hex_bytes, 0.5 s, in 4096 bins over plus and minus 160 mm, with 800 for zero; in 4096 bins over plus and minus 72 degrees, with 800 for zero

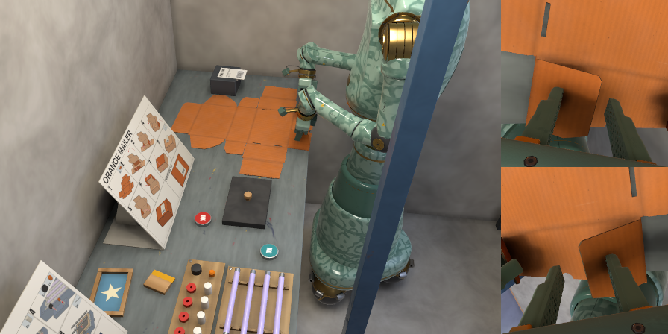R 211 1108 1584, -8 91 -40, 17 41 90, 45. L 187 1122 1449, -10 94 34, 18 -32 93, 45. Base. Camera 1968, 0 67 74, 100 -1 0

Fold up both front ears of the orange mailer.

922A6043F7587FE7F69718105727FE9389C4849F45800800800
